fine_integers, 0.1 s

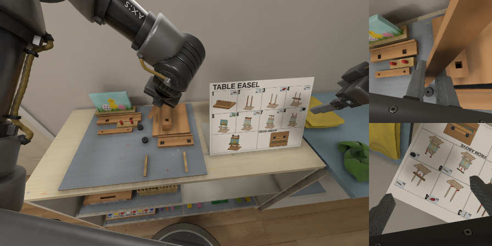R 531 -360 1054, 57 0 -82, -63 64 -44, 110. L 543 180 963, 50 41 -76, -3 -87 -49, 15. Camera 129 12 1301, 68 11 -73, 15 -99 0
53065,-35989,105430,-10824,23264,-3426,11000,54328,17976,96337,-25621,2096,-6703,1498

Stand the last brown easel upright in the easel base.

53072,-36024,105435,-10820,23264,-3422,11000,56526,16160,95159,-25997,-294,-9273,0
